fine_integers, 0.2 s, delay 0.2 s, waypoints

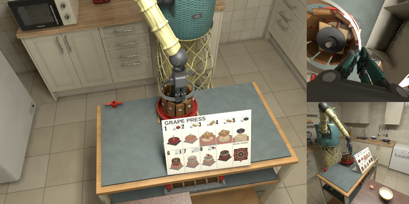R 668 -256 1107, 18 -2 -98, 98 -11 18, 8. Base. Camera 1508 -527 2110, -64 10 -76, 24 97 -8
66776,-25614,110679,22336,20053,1768,753,0,0,0

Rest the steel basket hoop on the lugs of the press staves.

67244,-25606,108106,22729,20432,1063,0,-5,0,-2
